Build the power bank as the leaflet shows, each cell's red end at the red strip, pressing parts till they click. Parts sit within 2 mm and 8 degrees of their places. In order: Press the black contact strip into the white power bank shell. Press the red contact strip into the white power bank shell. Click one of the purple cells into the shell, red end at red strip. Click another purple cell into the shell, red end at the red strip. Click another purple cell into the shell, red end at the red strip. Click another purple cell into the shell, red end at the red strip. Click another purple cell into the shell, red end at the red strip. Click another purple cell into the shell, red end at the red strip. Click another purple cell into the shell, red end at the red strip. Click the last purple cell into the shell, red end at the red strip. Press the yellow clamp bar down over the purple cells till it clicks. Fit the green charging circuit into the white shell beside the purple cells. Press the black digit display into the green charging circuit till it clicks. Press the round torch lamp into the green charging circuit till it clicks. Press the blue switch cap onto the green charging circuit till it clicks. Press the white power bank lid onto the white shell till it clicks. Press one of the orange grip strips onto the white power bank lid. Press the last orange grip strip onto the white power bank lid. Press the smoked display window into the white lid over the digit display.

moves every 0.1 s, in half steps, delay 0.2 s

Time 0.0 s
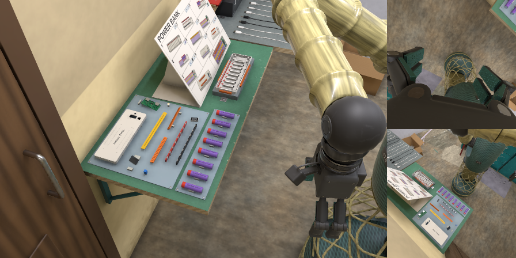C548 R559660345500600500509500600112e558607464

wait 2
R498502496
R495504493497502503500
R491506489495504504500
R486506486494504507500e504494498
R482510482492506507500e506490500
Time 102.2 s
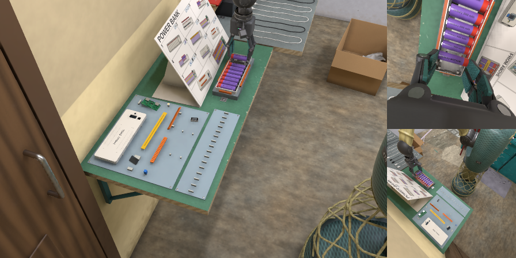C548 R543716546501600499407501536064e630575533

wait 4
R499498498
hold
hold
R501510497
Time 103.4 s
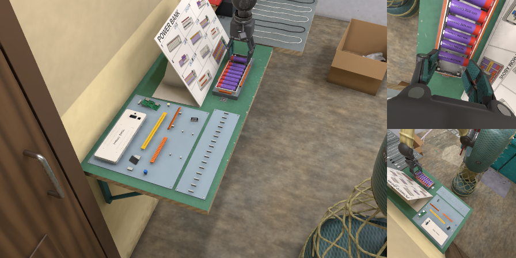C548 R543719546501600499407501535064e628576533

R499506498501500502500
hold
R502502499500500500510
R502502499500500500508
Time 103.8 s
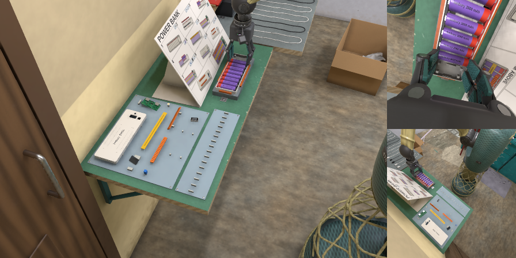C548 R543722546501600499407501536064e626578533

hold
hold
R500498500
R500492500
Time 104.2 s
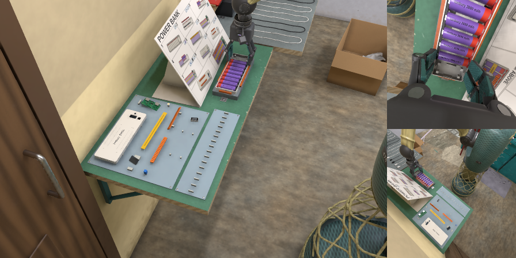C548 R543722546501600500407501536072e626578533

R499486498
R501484497
R499488498
hold
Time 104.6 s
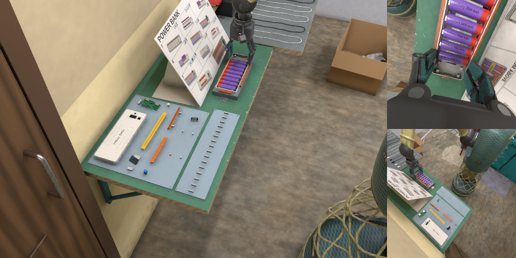C548 R543720546501600499407501535072e627577533

R500498500
R500498500500500500476
hold
hold
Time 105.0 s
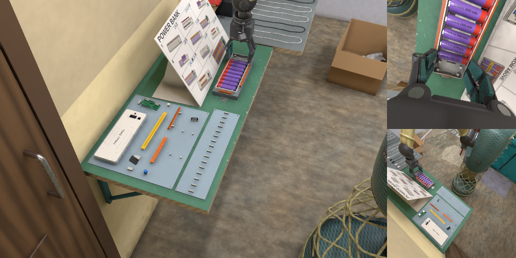C548 R543719546501600499407501535072e628577533

hold
R501500497
R501508497
R500516500
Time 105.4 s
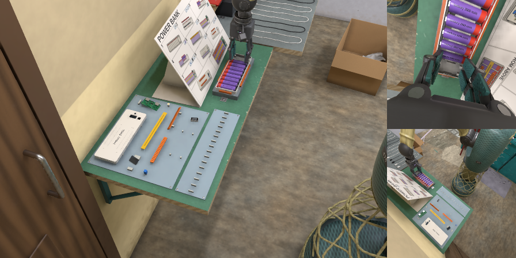C548 R543719546501600499407501535048e628577533

R500518500
R500520500
R500522500
hold
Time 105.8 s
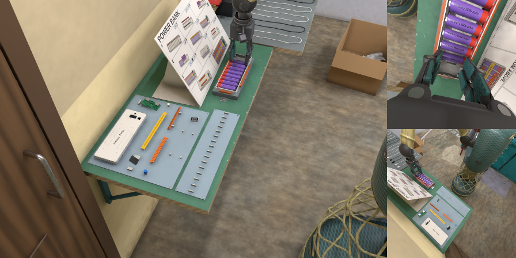C548 R543720546501600499406501535048e627577533

hold
R500502500
R499486498
R491478482
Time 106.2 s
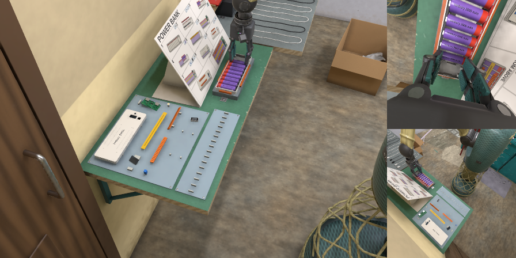C548 R543720546501600499406501535048e627577534

R483476459502500499482
R472486438
R462494423
R458500413
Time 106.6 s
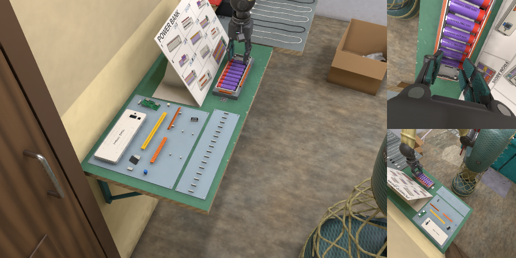C548 R540716540501600500407501535040e627575530

R458500407
R456498403
R454498404
R455500406
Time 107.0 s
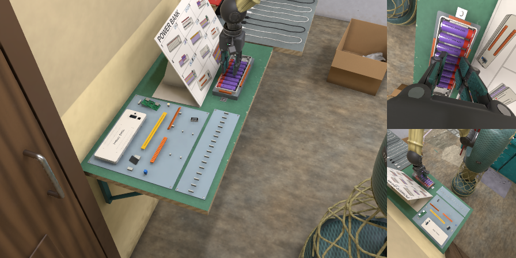C548 R532716524502600500407501536030e617573520

R455500406498502501500
R455500406
R451498408
R447500412
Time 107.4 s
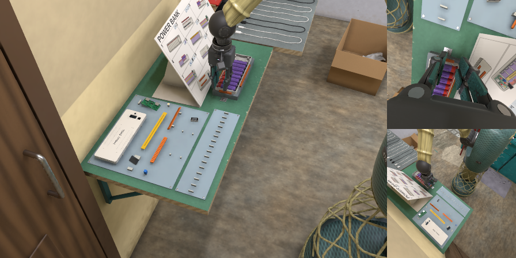C548 R521716500502600500407501536030e606572507

R438500417
R428500426
R420498436
R411498446
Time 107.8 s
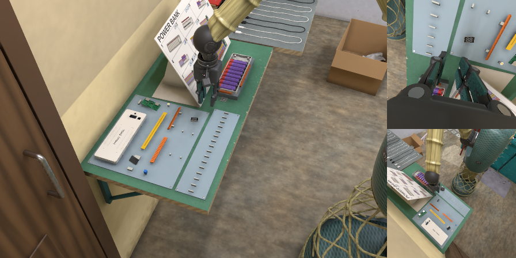C548 R508716482502600500407501536030e595574495

R408500455
R405500459
R405500459499502503500
R410502459
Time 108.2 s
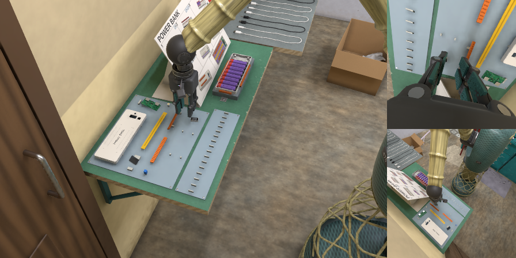C548 R489716471502600500407502537030e583582487

R418504464
R432510472501500502500
R449518480
R471522486
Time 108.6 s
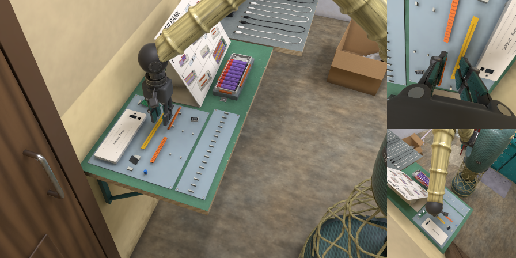C548 R469716462501600500407501537030e570593480

R490522496
R498510501
hold
R500500500
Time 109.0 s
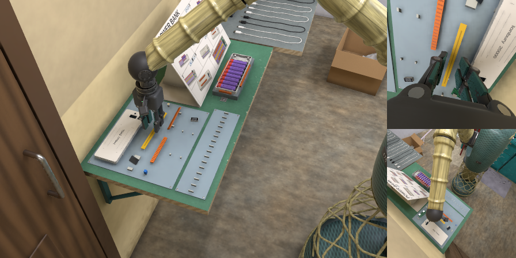C548 R464721460501600500407501537030e564600477

hold
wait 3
R501500502
hold
hold
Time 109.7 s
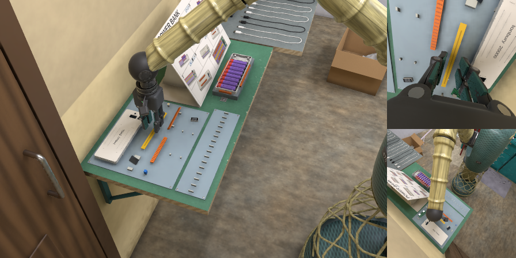C548 R464721460501600500407501537030e564600477

hold
R502512499500500500492
R501524502
R501526502
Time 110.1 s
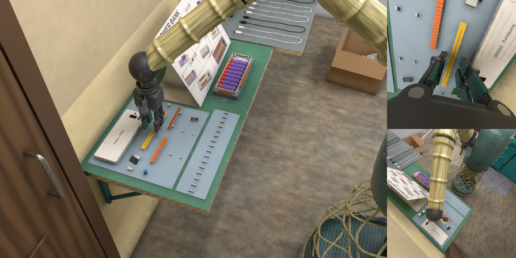C548 R464721461501600500407500537029e564600477

R500520500
R502512499
R500506500
R500504500
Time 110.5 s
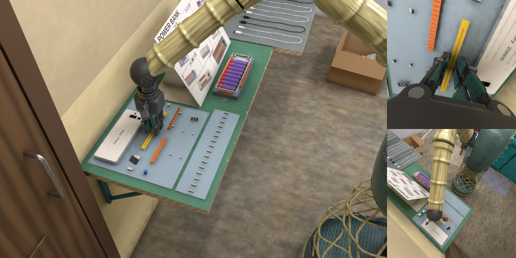C548 R464727461501600500407501537022e563602477

hold
R500500500500500500488
hold
hold
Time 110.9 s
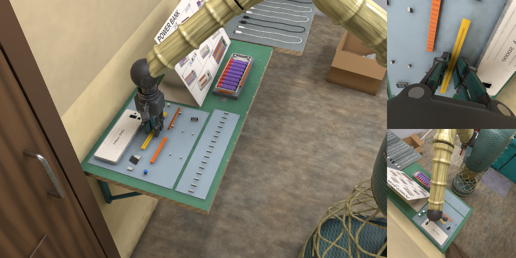C548 R464727461501600500407501537022e562603477

R501498497500500500495
hold
R500500500
hold
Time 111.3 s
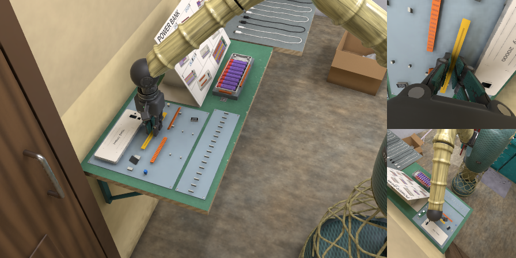C548 R464727461501600500407501537013e562603477

hold
hold
R502490499
R502478499
R504460500
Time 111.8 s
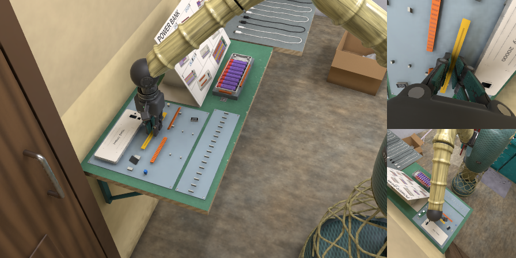C548 R464727461501600500407501537013e562603477

R513450501
R544452506
R574462511
R596476517
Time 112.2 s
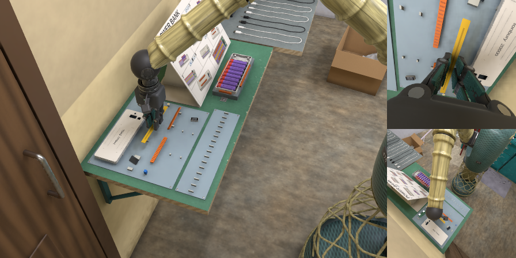C548 R466719461501600500407500537013e566598478

R602490521
R604498531
R599500542
R591500558
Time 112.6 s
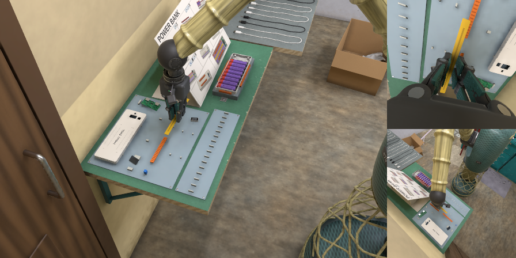C548 R487714465500600500407500537013e579584482

R579500571
R569500584
R561500590501498497500
R557500591
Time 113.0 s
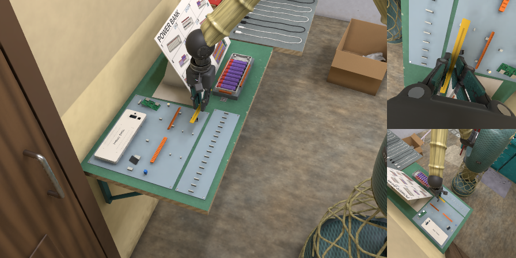C548 R506714478500600500407500537013e592576491

R556500594
R556498594
R555498592
R553500588
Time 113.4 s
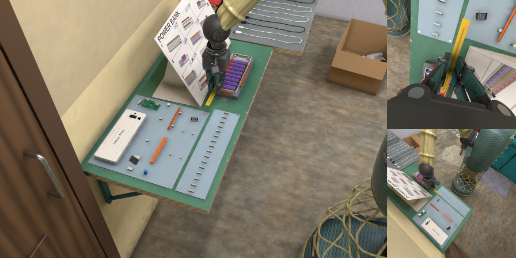C548 R519715498501600500407501536013e603573504

R549500584
R542500571
R533502555
R521506537
